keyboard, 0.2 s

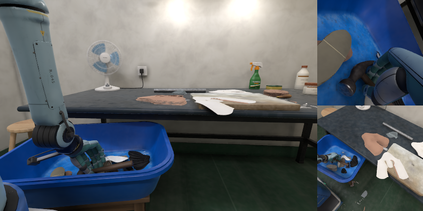R -266 389 515, 32 94 11, -31 0 95, 10, tips 21 46 145, 25 74 149, 5 74 148, -15 70 145, -33 72 130. Camera 865, 0 23 97, 100 1 0

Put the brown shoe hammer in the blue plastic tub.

> thumb 1 -18 7 index 1 14 5 middle 0 6 2 ring -1 3 0
